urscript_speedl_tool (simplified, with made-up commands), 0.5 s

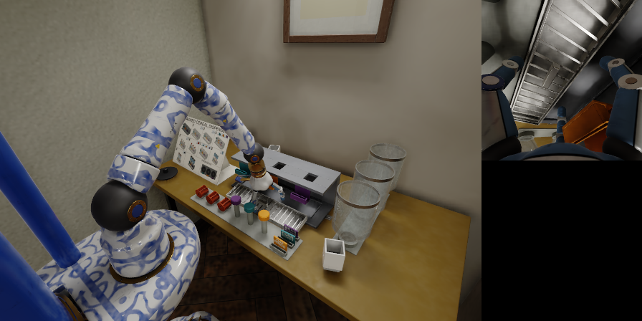R 49 662 775, 15 97 17, 66 -23 72, 126, tips 0 -71 147, 62 36 146, -61 35 146. Base. Camera 716, -4 52 85, 100 8 0

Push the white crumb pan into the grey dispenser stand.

speedl(in_tool([-0.002, 0.008, 0.002, -0.44, -0.01, 0.00]), a=5)
rq_move(28)
set_thumb([0.000, 0.000, 0.000])
set_index([0.000, 0.000, 0.000])
set_middle([0.000, 0.000, 0.000])
set_base([0.000, 0.000, 0.000])
